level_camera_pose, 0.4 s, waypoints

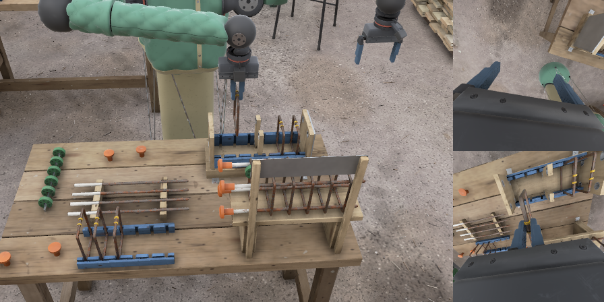R 45 831 1150, -1 100 0, 100 1 7, 11. L 505 825 1356, 0 100 0, -99 0 -13, 110. Base. Camera 1154, 1 68 74, 100 -2 0
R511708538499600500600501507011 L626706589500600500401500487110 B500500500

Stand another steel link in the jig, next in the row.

R532710548500600500600500507000
